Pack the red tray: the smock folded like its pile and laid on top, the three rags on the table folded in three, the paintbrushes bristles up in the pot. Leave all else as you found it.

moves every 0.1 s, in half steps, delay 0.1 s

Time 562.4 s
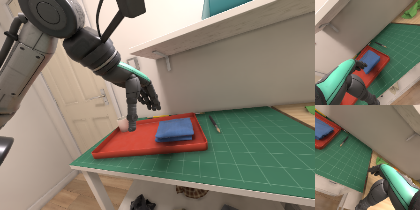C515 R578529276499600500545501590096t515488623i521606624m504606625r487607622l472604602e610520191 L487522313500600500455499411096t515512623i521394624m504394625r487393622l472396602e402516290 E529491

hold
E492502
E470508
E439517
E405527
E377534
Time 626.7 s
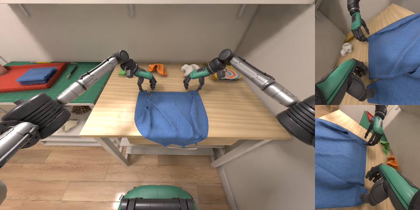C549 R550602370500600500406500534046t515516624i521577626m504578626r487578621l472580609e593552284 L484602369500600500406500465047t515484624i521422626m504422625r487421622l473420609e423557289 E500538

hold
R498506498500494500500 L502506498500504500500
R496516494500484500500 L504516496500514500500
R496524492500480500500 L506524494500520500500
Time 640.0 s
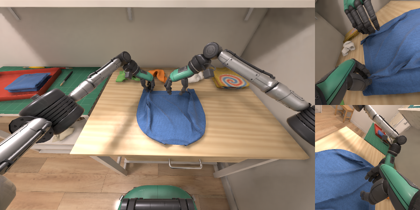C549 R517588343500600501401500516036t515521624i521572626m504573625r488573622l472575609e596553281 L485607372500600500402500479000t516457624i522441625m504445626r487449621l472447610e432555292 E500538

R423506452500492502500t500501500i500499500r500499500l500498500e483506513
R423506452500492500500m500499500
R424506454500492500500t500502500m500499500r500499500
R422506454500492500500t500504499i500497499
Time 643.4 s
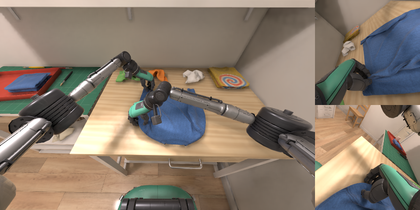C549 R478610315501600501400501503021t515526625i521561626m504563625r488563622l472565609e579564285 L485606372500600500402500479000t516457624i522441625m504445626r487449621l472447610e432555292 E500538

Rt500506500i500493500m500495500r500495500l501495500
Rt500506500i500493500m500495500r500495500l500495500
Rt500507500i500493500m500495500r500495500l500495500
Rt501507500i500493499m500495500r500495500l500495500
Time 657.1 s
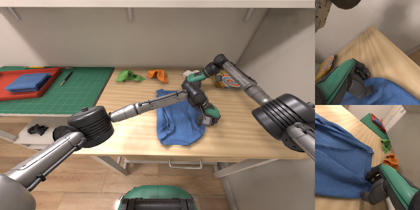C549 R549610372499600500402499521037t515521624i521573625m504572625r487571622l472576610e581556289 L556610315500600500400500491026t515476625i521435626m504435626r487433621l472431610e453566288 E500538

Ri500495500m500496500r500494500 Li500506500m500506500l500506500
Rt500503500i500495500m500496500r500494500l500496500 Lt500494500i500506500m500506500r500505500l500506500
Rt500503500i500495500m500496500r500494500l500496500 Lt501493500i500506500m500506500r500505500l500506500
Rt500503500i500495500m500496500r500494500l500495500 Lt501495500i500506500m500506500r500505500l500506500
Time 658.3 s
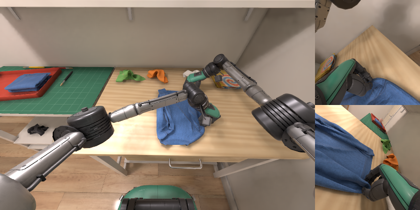C549 R549610372500600500402500521009t515533624i521557625m504557625r487549622l472556610e581556289 L556610315500600500400500492000t514464623i522452624m504452624r487452622l472451609e453567288 E500538

Rt500505500i500495500m500496500l500493499
Rt500506500i500493499m500496500
Rt500506500i500493499m500496501 Lt505472488i497516492m500509496
Rt500508499i500493498m500495500
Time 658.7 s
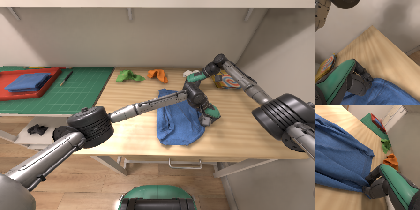C549 R549610372499600500402499521002t515536625i522553626m504553626r487547622l472549609e581556289 L556610315500600500400500492000t514463623i522453625m505452624r487453622l472451609e453567288 E500538

Rt500503499i499498499m500495500
Rt500512497i499493498m500497499 Lt505471488i497517492m500510496
Rt502524491i498488495m500495496 Lt505471487
Rt504535485i498482492m501492495
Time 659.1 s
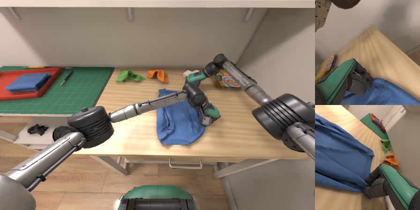C549 R549610372500600500402500521001t515535626i521551626m504550626r487547622l472549609e581556289 L556610315500600500400500492000t514463624i522452625m507452626r487453622l472451609e453567288 E500538

Rt504537483i498479491m501491495
hold
hold
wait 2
R496494500502500498500 L492492498500500494500e480498505
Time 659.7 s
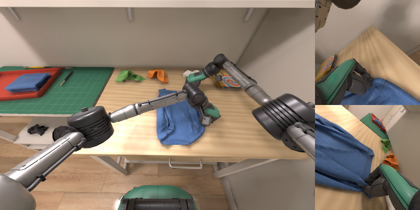C549 R549610372500600500402500521000t515537625i521552626m504550625r487547622l472549609e581556289 L556610315500600500400500491000t515463624i522453625m508452626r487453622l472451609e453567288 E500538

R490482499504500494500 L486476499499500490500
R488474499506500492500e524494491 L482464501499500486500
R488470497506500492500 L480462499499500486500
R486472497506500492500 L478466497499500486500
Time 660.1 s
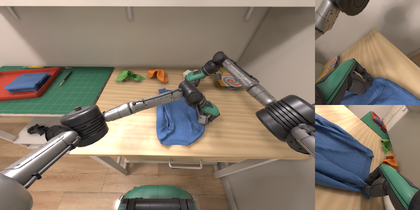C550 R548607372504600503402503521000t515537625i521552626m504550625r487547622l472549609e584556287 L554606315507600501401507491000t515463624i522453625m508451626r487453622l472451609e447566288 E500538

R484476497504502492500 L476468499501500484500
R482482497504502492500 L472474499501500482500
R478486497504502492500 L466480500499502482500
R474490495503502490500 L462484498499502482500
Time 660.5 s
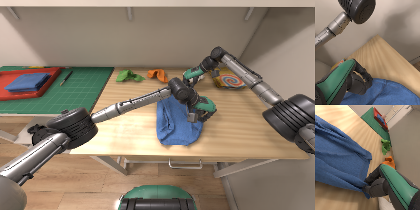C549 R545602371510599506403508522000t515537625i521552626m504550625r487547622l472549609e586555286 L549599314518598502402518491000t515463624i522453625m508451626r487453622l472451609e438568287 E500538

R474492495505502490500 L460486498501502480500
R474496497506502492500 L460490498501502480500
R476498497504502492500 L460496496499502482500
R474500497503504490500 L462502494499504482500
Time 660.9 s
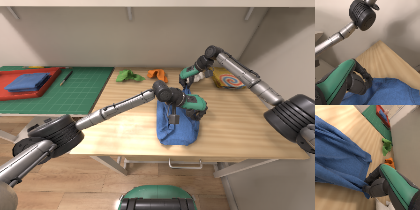C549 R539600371517598510404514524000t515537625i521552626m504550625r487547622l472549609e586555286 L540596313533594503406534493000t515463624i522453625m508451626r487453622l472451609e424573281 E500538

R474502497503504490500 L460506494499504482500
R474506497503504490500 L460510494499504484500
R476508497503502490500 L462514494499504484500
R476508497505502490500 L464516494499502484500
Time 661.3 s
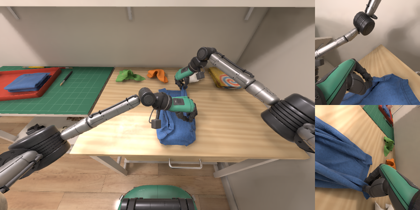C549 R534601370525596512406521527000t515537625i521552626m504549625r487547622l472549609e585555287 L533597312545589502411545496000t515463624i522453625m508451626r487453622l472451609e415577273 E500538

R474510497505504490500 L464520494499502484500
R474512495503504490500 L466524492499502484500
R474514495503504488500 L470528492499500484500
R476516495503506486500 L472530491499500486500
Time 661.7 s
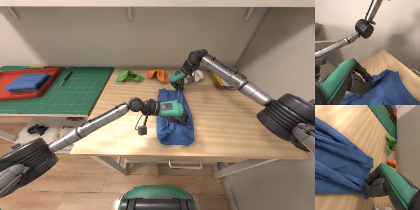C549 R529604369532593515409527530000t515537625i521552626m504549625r487547622l472549609e582555288 L526601310555583502417555497000t515463624i522453625m508451626r487453622l472451609e409582264 E500538

R476516497503504488500 L474528493499500486500
R486510499504502492500 L484518495
Rt504536483
hold
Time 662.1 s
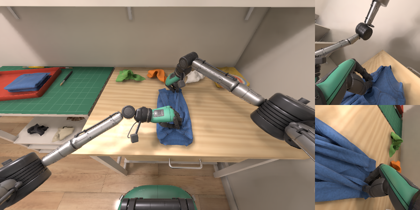C549 R526606368540590516412533533000t515537625i521552626m504549625r487547622l472549609e580556289 L522605309562579502421562497000t515463624i522453625m508451626r487453622l472451609e408585259 E500538

L500500498
hold
Rt504535483i498480491m501493496r500501500 Lt504472487i497516492l500499500
Rt502523490i499489495m500500498r500506500l499505501 Lt503482493i499505498m497504497r500494501l499494501
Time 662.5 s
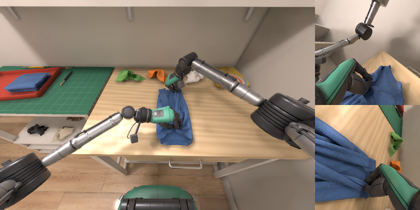C549 R526606368540590517412533534000t515537625i521552626m504549625r487547622l472549609e580556289 L521606308561579502421561497000t515463624i522453625m508451626r487453622l472451609e407585259 E500538

Rt500503497i500506500m500511500r499517502l499515501 Lt501499499i500490501m496490499r500486501l499487501
Rt499489499i500514499m500518501r499519501l500519501 Lt501510500i499482501m498481500r500482501l500480501
Rt499485500i500514499m500516501r501511499l501512500 Lt501513501i499485499m498485499r501489499l501485500
Rt500486501i500512499r501507498l501507499 Li499486500m499489500r500492499l501492499
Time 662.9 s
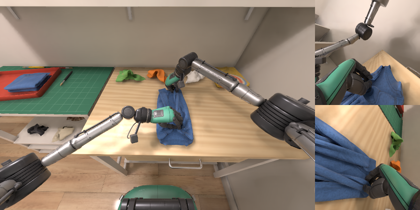C549 R526606368540590517412533534006t515538624i521558626m504559625r486561623l471562610e580556289 L521606308561579502421561497005t515463623i521445625m505442625r487440623l471438610e407585259 E500538

Rt500495500i500504500m500503500l501504499 Lt500505501i500493500l501497499
Rr500503500 Lm500498500
Li501500500
Li500501500r500499500
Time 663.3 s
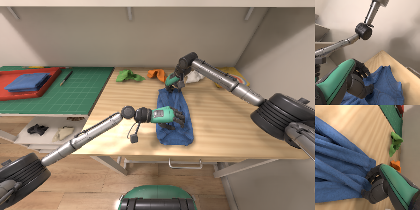C549 R526606368540590517412533534028t515525624i521568625m504568625r487568621l472571609e580556289 L521606308561579502421561497027t515474624i521432625m504432625r487432622l473429609e407585259 E500538

hold
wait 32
R498482498 L492484500e490488504
R498468494 L484468501e480482505
R501460488500502502500 L476462501500498502500e474478503
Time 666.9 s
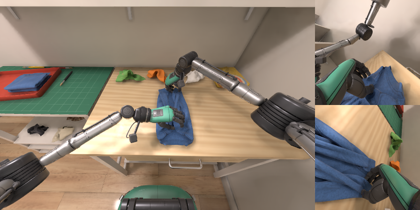C549 R526603368540590517412533534028t515526624i521568625m504568625r487568621l472571609e580554289 L520602309561579503421561497027t515474625i521433625m504432625r487431622l473429609e405583259 E500538

R507466478498504506500t500499500i500501500m500501500r500501500l500501500 L476468499498494504500t500501500i500499500m500499500r500499500l500499500e470476502
R516466465499506512500e545494478 L474472501497486512500e464464506
R522472453499508520500t500498500i500502500m500501500r500502500l500502500e560500465 L472478499495478520500t500502500i500498500m500498500r500498500l500498500
R527476443497510522500m500501500l500501500 L470480500495472522500t500501500r500499500
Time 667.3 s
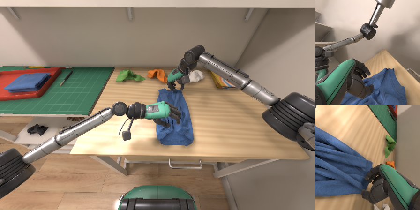C549 R528597363535593515411527536029t515525624i521569625m504569625r487569622l472571609e586554287 L515597309556583505418556490029t515475625i521432625m504431625r487431622l473429609e400578259 E500538

R529478436497512522500t500498500m500502500r500502500l500502500 L468482500495472522500t500502500i500498500m500498500r500498500
R529476434497512522500i500501500r500501500l500501500 L468484502495472522500t500501500m500499500r500499500l500499500
R529476436497512524500t500498500i500502500r500501500l500502500 L468484502495472522500t500502500i500498500m500499500r500498500l500498500
R529478436497510524500m500501500r500501500l500501500 L470484502495472522500r500499500
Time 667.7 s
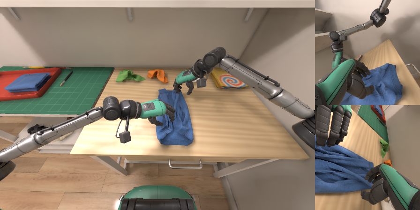C549 R535592348518598510411511544033t515523624i521571625m504571625r487571622l472573609e604555274 L507594309538592512414540468033t515477625i521429625m504429625r487429622l473427609e393569260 E500538

R527482435497512522500m500501500r500502500l500502500 L470486502493472522500t500502500i500498500m500498500r500499500
R523488433497516518500m500501500r500501500l500501500 L474490501491472522500t500501500i500499500m500499500r500499500l500499500
R517496431497518516500t500499500i500501500m500501500r500501500l500501500 L480494503491470520500t500501500i500499500m500499500l500499500
R508504429497522512500m500501500 L486498503491470518500m500499500r500499500
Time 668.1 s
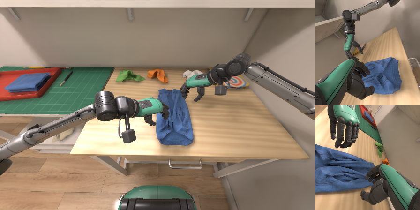C549 R540589334505600507416500554035t515522624i521572626m504572625r487573622l472575609e616553259 L500592309521597512418524449036t515478624i521428625m504428625r487427622l473425609e393568261 E500538

R504510428494528506500t500498500i500501500m500501500r500501500l500501500 L488502503489470517500t500501500i500499500r500499500l500499500
R500514428494530504500m500501500 L490504501487470517500t500501500
R500518428494530504500i500501500m500501500r500501500l500501500 L492504500487470517500t500502500i500499500m500499500r500499500l500499500
R500518426494530506500m500501500r500501500l500501500 L494506500487470517500l500499500
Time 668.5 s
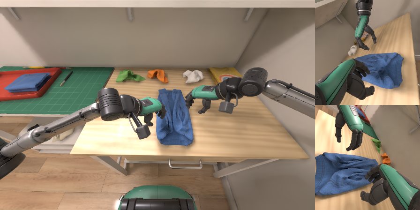C549 R541591321502600504427499568038t514520624i521573626m504573625r487574622l472576609e621550250 L498593309509599506428511432038t515479624i521427625m504427625r487426622l473424609e396570264 E500538

R498516430494528506500 L494506502489474517500
R498510456494516504500 L496502500493484510500
R499502484 L498500500
R500500500498500500500
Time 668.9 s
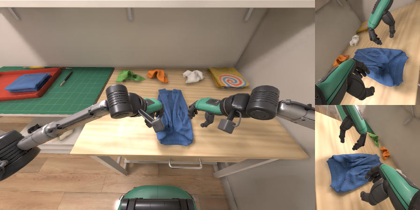C549 R541594309499600500438499579039t515520624i521574626m504574625r487574622l472576609e626544240 L496594309500600500439500421040t515481624i521426625m504426625r487426622l473424609e402571270 E500538

hold
R500500500 B499500500
B490498500
B477494499
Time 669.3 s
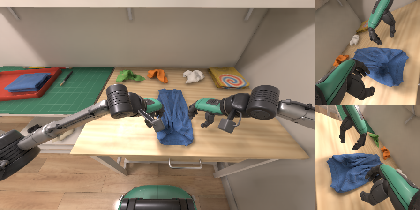C549 R541594309499600500438500579039t515520624i521574626m504574625r487574622l472576609e626544240 L496594309500600500438500421040t515481624i521426625m504426625r487426622l473424609e402571269 E500538

B468491498
B470491498
B481495499
hold
